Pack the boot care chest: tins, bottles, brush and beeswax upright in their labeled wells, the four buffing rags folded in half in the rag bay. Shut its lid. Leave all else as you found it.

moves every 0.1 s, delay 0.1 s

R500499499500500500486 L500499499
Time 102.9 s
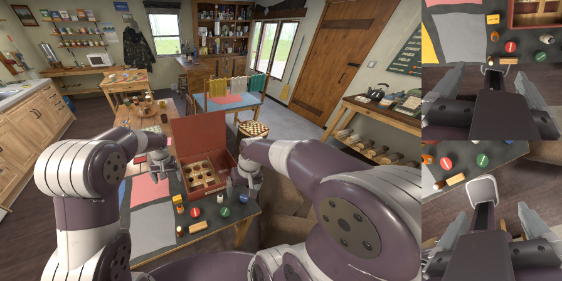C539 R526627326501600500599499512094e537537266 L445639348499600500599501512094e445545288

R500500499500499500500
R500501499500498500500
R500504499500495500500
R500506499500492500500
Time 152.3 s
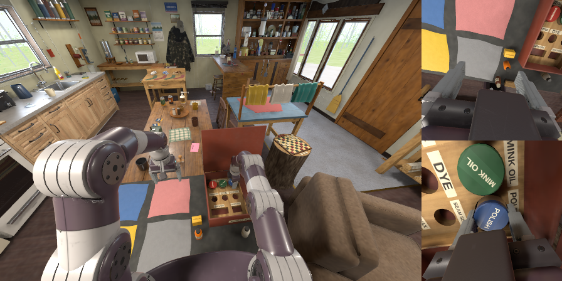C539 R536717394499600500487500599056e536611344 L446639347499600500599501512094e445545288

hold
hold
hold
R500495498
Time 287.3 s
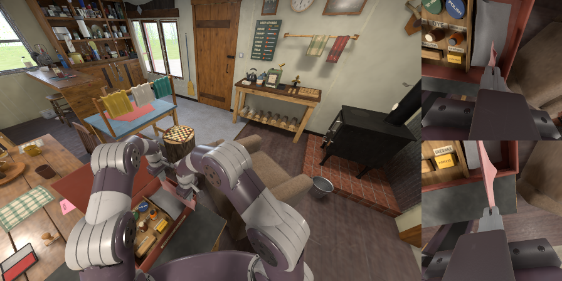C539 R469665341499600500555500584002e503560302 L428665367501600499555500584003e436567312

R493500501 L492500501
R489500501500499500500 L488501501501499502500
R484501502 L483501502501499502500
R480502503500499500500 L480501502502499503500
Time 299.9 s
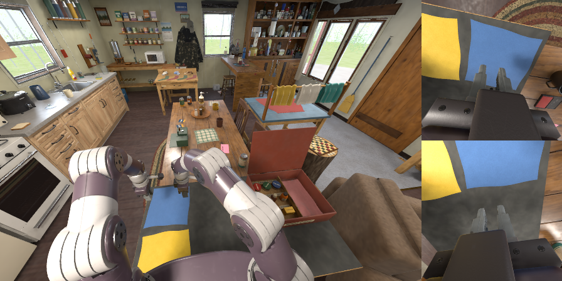C539 R461679355499600500488500599022e494577314 L412679349499600500488500599022e425567308

hold
hold
hold
hold
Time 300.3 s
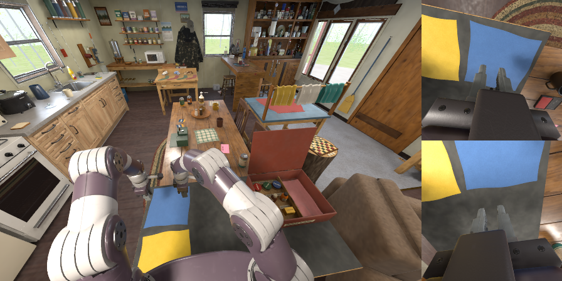C539 R461679355500600500488500599022e496577314 L412679349500600500488500599022e427567307

hold
R500502500500500500524 L500502500500500500524
R499505501 L499505501
R498510503 L498510503
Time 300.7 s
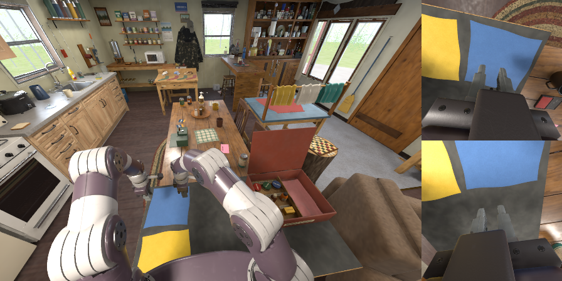C539 R461680356500600500488500599047e495578315 L412680350500600500488500599046e426568308

R497516504500501500500 L497516505500501500500
R496523506 L495522508
R494527507 L494527509
R493529508501501500500 L493529510501501500500
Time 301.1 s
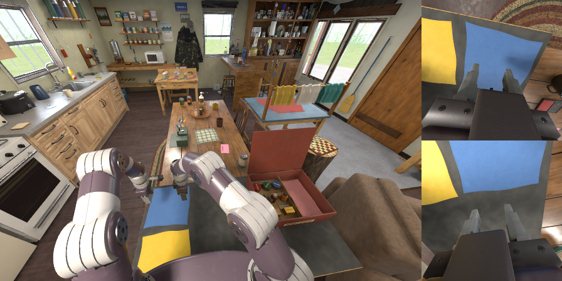C539 R459688358500600500489500599046e492586318 L410688352500600499489501599046e424576314

R493529508 L493529510
R494529508500501501500 L493529509501501500500
R494529507500501501500 L493529509
R495529507 L494529509501501501500
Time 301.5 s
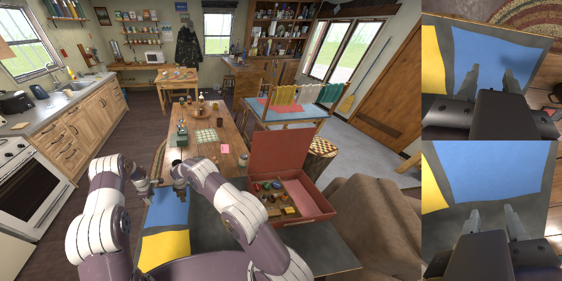C539 R456701362500600499490501599046e489599321 L406701357501600499490501599046e421588319

R495530506501501500500 L495529507501501501500
R497531503 L497530504
R499530501 L499530502
R501526500 L501526501
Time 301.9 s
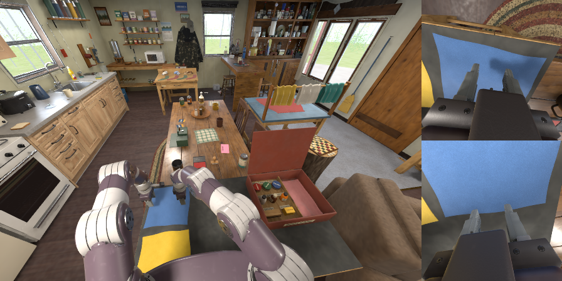C539 R454714364501600500491500600046e487613323 L404714359500600500491500600046e419601322

R501520500 L501520500
R501513499 L501513499
R501507499 L501507499
L501503499
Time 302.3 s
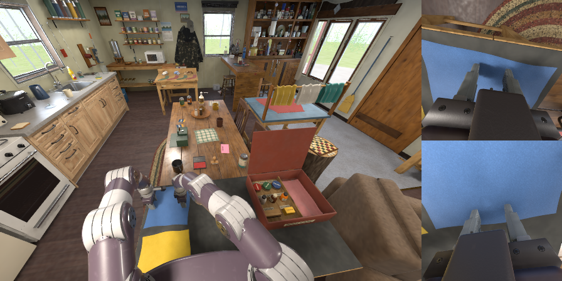C539 R454722364501600500491500600046e487619323 L404722359500600500491500600046e419607323

R501500499
hold
hold
R501500499 L501499499
R501501499 L501500499
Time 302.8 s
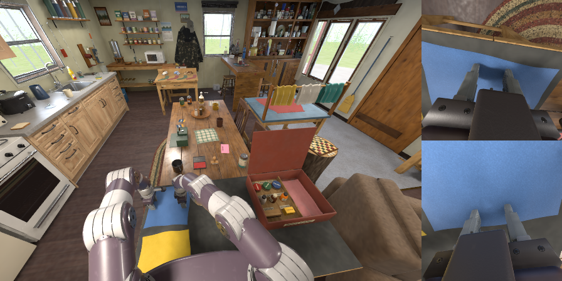C539 R454723364500600500491500600046e487620323 L404723360500600500491500600046e419607324

R501502499 L501502499
R501502499 L501502499
R501503499 L501502499
L501503499
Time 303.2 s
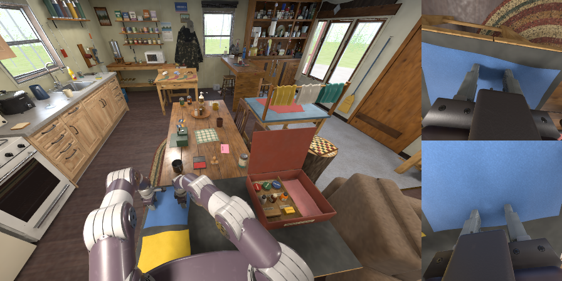C539 R454723364500600500491500600046e487620323 L404724360500600500491500600046e418608324

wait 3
L501502499
hold
hold
R501502499500500501490 L501502499500500500490
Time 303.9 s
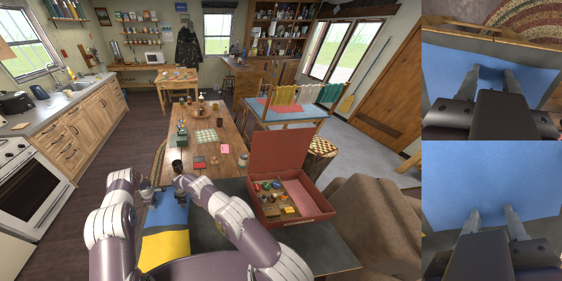C539 R453723365501600500491500600046e487621324 L404724360500600500491500600046e418608324

R501502499500500501490 L501502499500500500490
R501502499500500500490 L501502499500500499490
R501503499500500500490 L501502499499500499490
R501502499500500500490 L501502499499500500490
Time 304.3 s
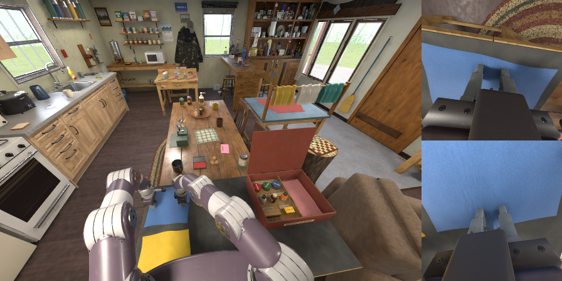C539 R453723365500600500491500600028e487620324 L404724360500600500491500600027e418608324

R501502499500500500490 L501502499500500500490
R501502499499500500491 L501502498500500500490
R501503499500500500491 L501502498500500500491
R501503499500500500492 L501502498499500500493
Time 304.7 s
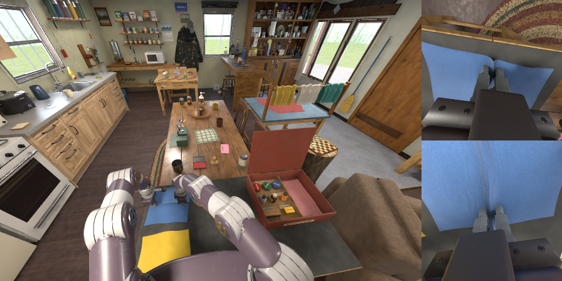C539 R453723365500600500491500600009e487621324 L404724360499600501491499600008e418608324

R502502498500500500495
R502502498499500501495 L501502498500500499495
hold
R502503498500500500500
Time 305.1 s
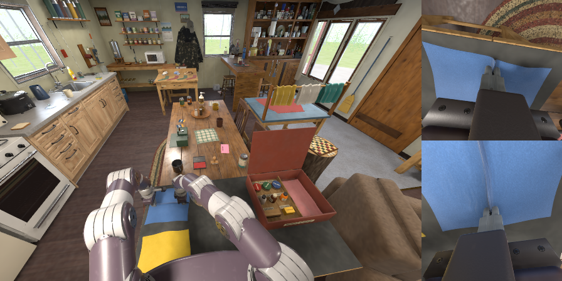C539 R453723365500600500491500600003e487620324 L404724360500600501491499600002e418608324

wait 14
L501503498
hold
L501502498
hold
hold
hold
hold
hold
hold
hold
L501503498
hold
L501502498
hold
hold
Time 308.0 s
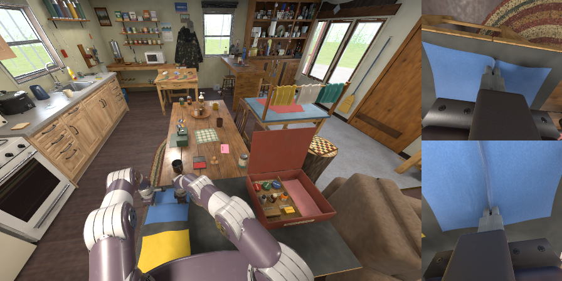C539 R453723365500600501491499600003e487620324 L404724360500600501491499600002e418608324

hold
hold
hold
hold
L501503498
hold
L501502498
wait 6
L501503498
hold
hold
R502500498 L501500498
R502496498 L501496498
R501489498 L501489498
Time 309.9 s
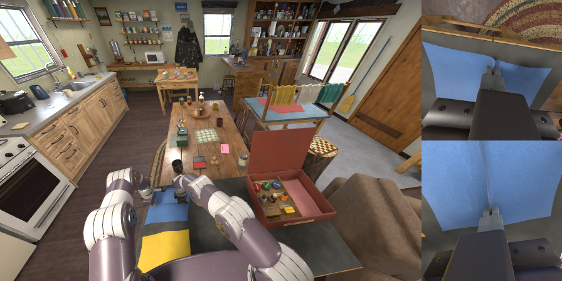C539 R454723364500600500491500600003e487619323 L404724360500600500491500600002e418608323

R501481499 L502481498
R501474499 L502474499
R501470499 L502470499499501500500
R501469499 L501467499
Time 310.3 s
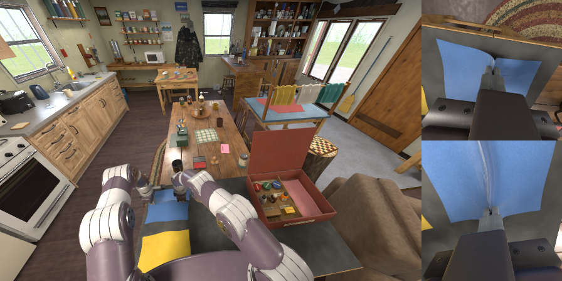C539 R454713364500600500491500600003e487610323 L404714360500600500491500600002e419599322

R501469499 L501467500
R500468499 L501467499
R500467499499500500500 L502467499
R502467499 L503467499
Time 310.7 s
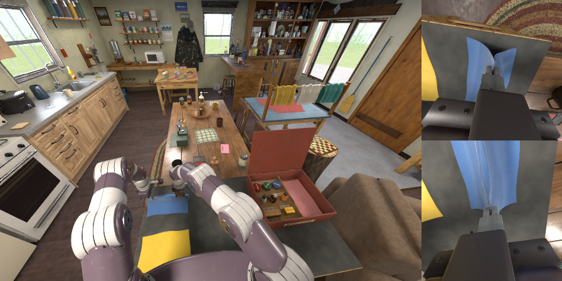C539 R453700364500600500491500600003e489599321 L405700359500600500492500600002e420588319

R503469498 L504468499
R506471496500501500500 L506471499499502500500
R508474493500504500500 L507474500499504500500
R509479490499507499500 L508478502500507500500
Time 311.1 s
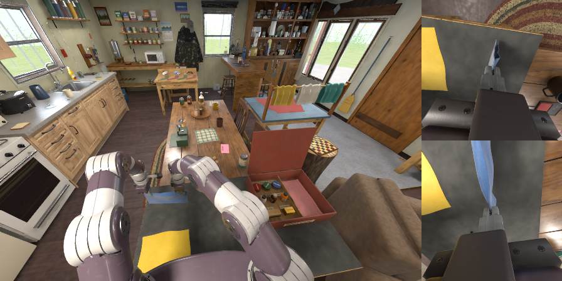C539 R455688363499600500494500600003e491589319 L406688360500600499494501600002e423579316

R510483488499509499500 L509483504500510500500
R510485487500511500500 L510486505500511500500
R510486487500511500500 L512486506500511500500
R511486486500511500500 L513485505500511500500
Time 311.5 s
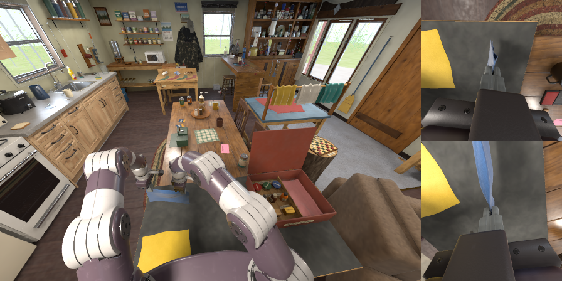C539 R459681358500600500509500600003e494580316 L410682362500600499509501600002e426575315

R512486486500511500500 L514486504500511500500
R512487485499511500500 L514486504500511500500
R511487486499511500500 L515486504500511500500
R510486487500511499500 L515486504500511500500
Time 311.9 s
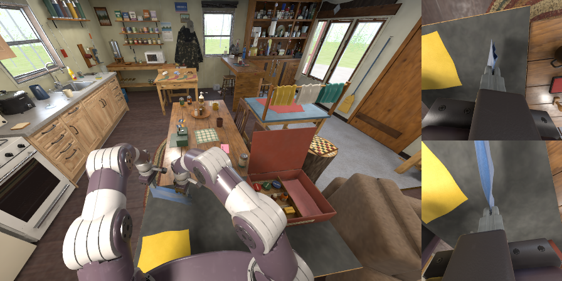C539 R463676352499600500525500597003e497573312 L416676364500600499525501597002e430572314

R510486486500511499500 L515487504500511500500
R510487486499511500500 L516487503500511500500
R509487487499511500500 L516486503500511500500
R509486487500511500500 L517486504500512499500
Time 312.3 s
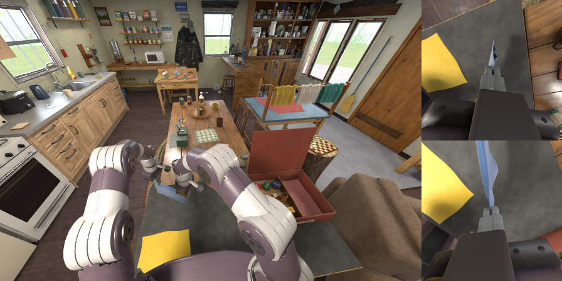C539 R467670347500600500540501591003e500566307 L422670366499600499541501591002e433570313

R509487487500511500500 L516486504500511499500
R508489488499510500500 L514488502500509500500
R506491491499508499500 L512491501500507500500
R504493494 L508494501500505500500
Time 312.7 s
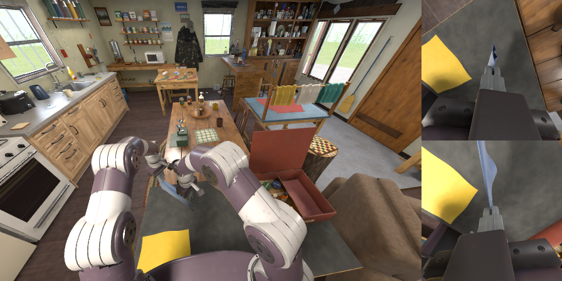C539 R469666342500600500553501585003e503562303 L428666368500600499553501585002e436568312

R502496496500502500500 L504496501500503500500
hold
hold
hold
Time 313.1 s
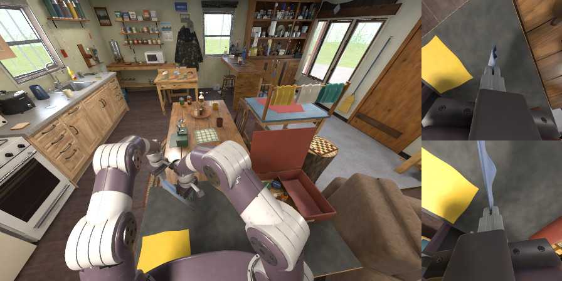C539 R469665341500600500555501584003e503561302 L429665368500600499555501583002e437568312

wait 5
B499498500
B495490500
L502498499 B488477501
B481464502
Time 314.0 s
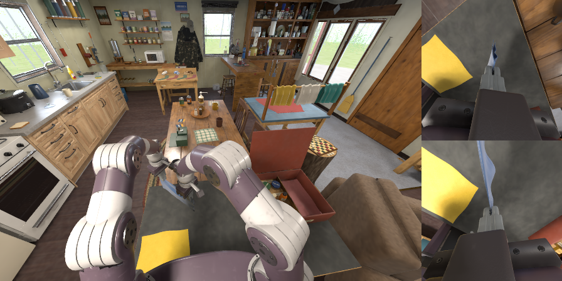C539 R471665341500600499554500584003e507561301 L430666368501600499555501584002e440567311

B476454502
B474448501
B473447501
B475450502
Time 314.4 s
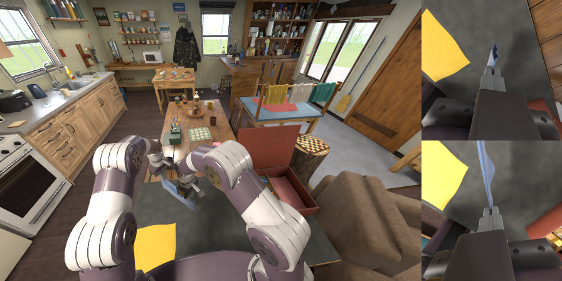C539 R469665341499600500555501584003e503561303 L429665368499600499555501583002e436567313

B478458502
B484468501
B491482500
B498493498
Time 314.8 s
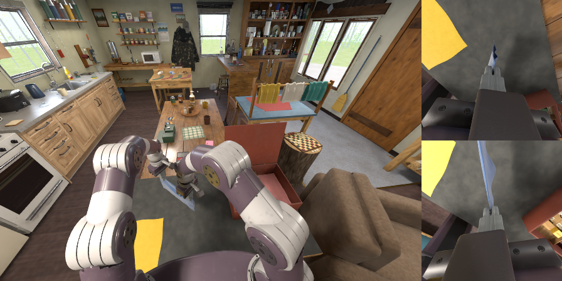C539 R468665342499600500554501584003e501561304 L428664369499600499555501584002e435568313

B502497491
B505493481
B508487469
B511482458
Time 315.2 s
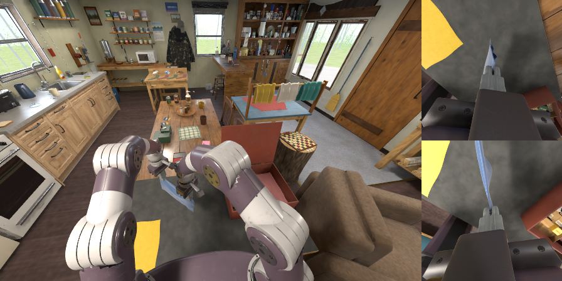C539 R471665342500600500554500584003e506561303 L430665369501600499555501584002e439568313

B513478449
B515474440
B516471433
B517468428
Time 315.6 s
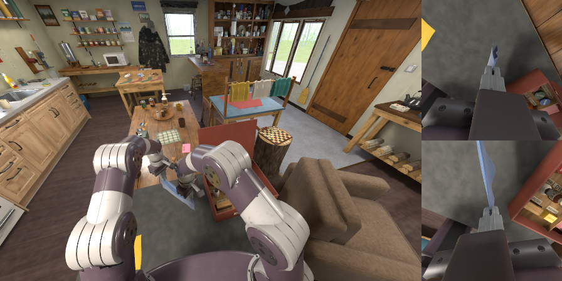C539 R470665341500600499555501584003e504561302 L429665368500600499555501583002e437568312

B518467424
B519465419
B519465418
B519465420
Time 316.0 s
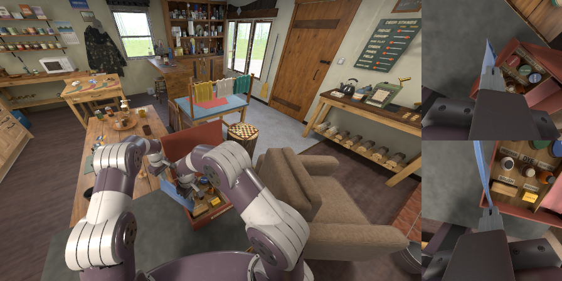C539 R470665341499600499554501584003e504561302 L429665368500600499555501583002e437567312

B518466421
B518467424
B517470430
B515473438
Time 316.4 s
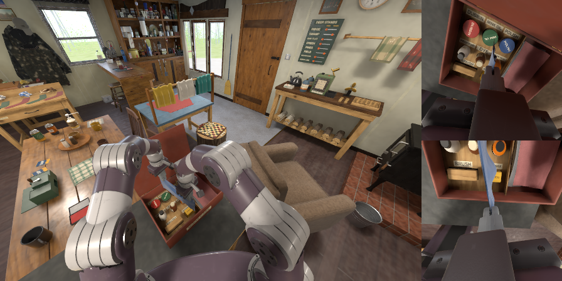C539 R469665341499600499554501584003e503561302 L429665368500600499555501584002e437567312

B513476445
B511480454
B509484463
B507489474
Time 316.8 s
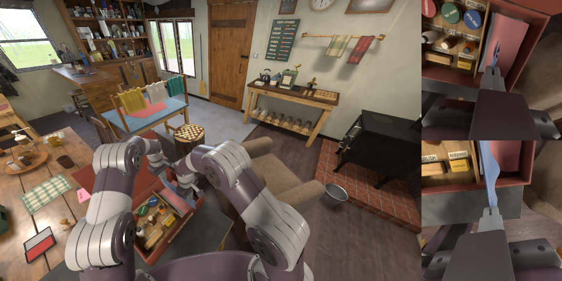C539 R469665341499600499554501584003e503561302 L428665368500600499555501584002e436567311

B504494485
hold
hold
hold
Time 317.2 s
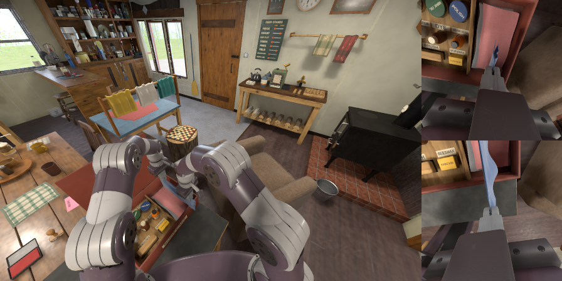C539 R469665341499600500554501584003e503561302 L429665368500600499555501584002e437567312

hold
hold
hold
hold
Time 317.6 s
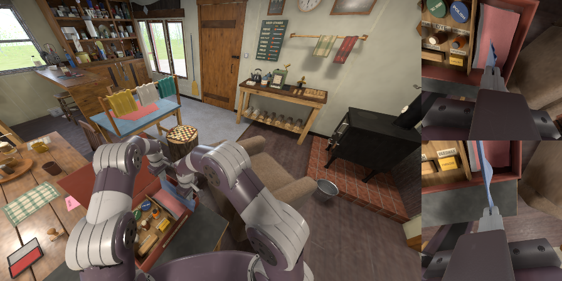C539 R469665341500600499554501584003e503561302 L429665368500600499555501584002e437567312

hold
hold
hold
hold
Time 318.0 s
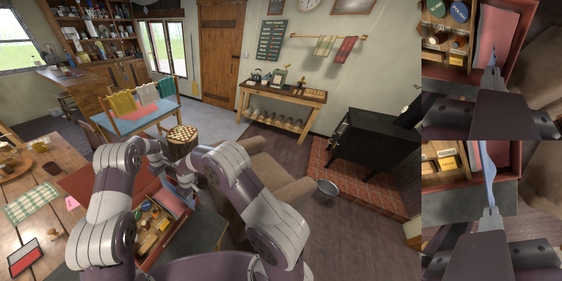C539 R469665341500600500554501584003e503561303 L429665368500600499555501584002e437567312

hold
hold
hold
R501499499
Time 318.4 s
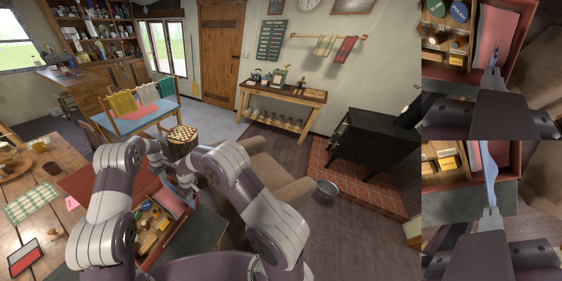C539 R469665341500600500554501584003e503561302 L429665368500600499555501584002e437567312

hold
hold
hold
hold
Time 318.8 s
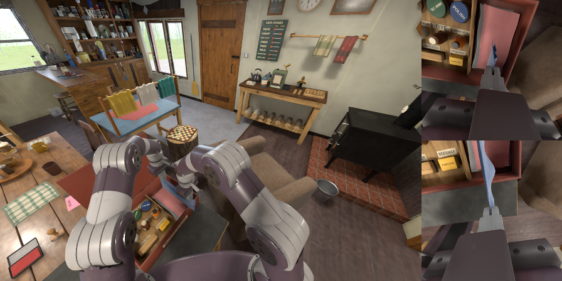C539 R469665341500600500554501584003e503561302 L429665368500600499555501584002e437567312

hold
hold
hold
hold
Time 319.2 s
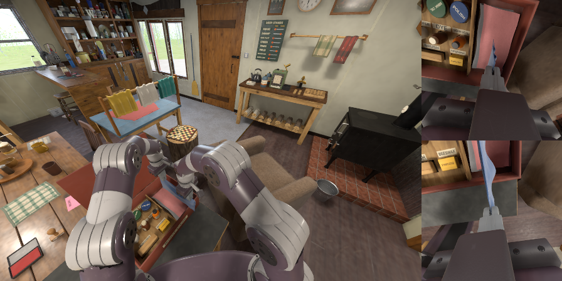C539 R469665341500600500554501584003e503561302 L429665368500600499555501584002e437567312

hold
hold
hold
hold
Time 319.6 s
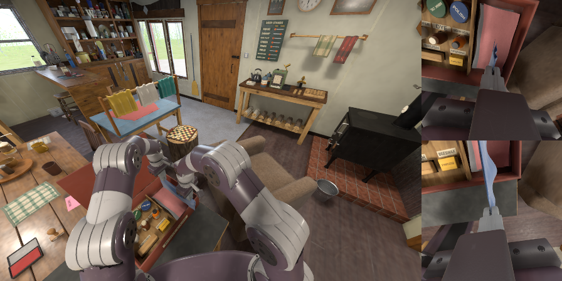C539 R469665341500600500554501584003e503561302 L429665368500600499555501584002e437567312

hold
hold
hold
hold
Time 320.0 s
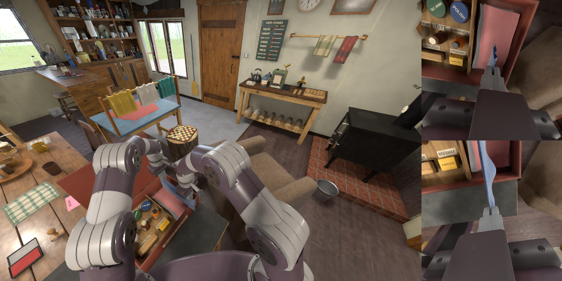C539 R469665341500600500554501584003e503561302 L429665368500600499555501584002e437567312

hold
hold
hold
hold
R500500501 L500499501
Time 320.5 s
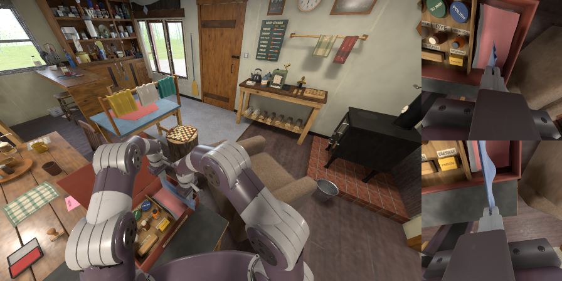C539 R469665341500600500554501584003e503561302 L429665368500600499555501584002e437567312

R499500503 L499500503
R497500506 L496500506501500501500
R494501509 L494501509501500502500
R492502513 L492501513502500502500
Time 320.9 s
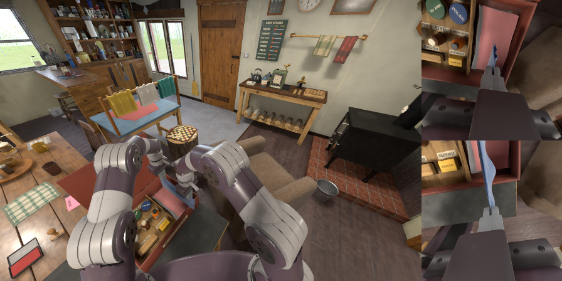C539 R468665344500600499554501584003e502563304 L427665370499600499555501584002e436569314

R490502517 L490501517502500503500
R489501519 L489502518502500503500
R489502519 L490502519503499503500
R490502518501499500500 L490502518
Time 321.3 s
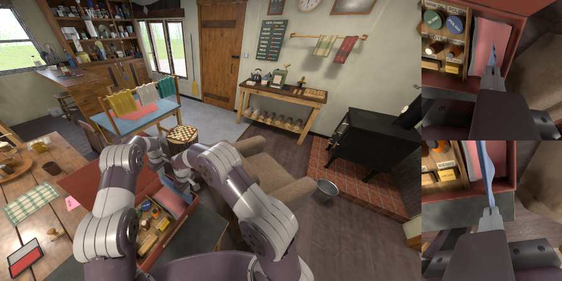C539 R464666351500600499555501584003e499568309 L423667377496600501554501584002e435574318

R490503517 L490503517503500502500
R491507517 L491507516503500503500
R493511515 L493510515
R497516511 L497515511501500502500
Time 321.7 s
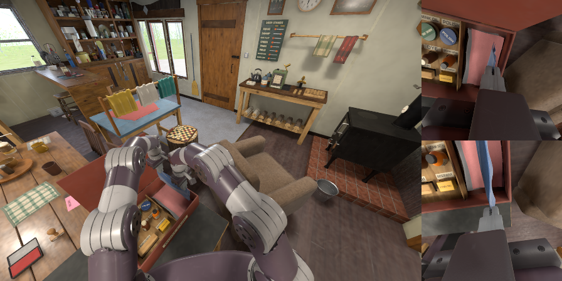C539 R460669359500600500554500584003e496575314 L419669385492600505554500584002e434581322

R500519507 L500519507501500501500
R502521504 L502521504
R503521502 L503521502
R503521502 L503521501
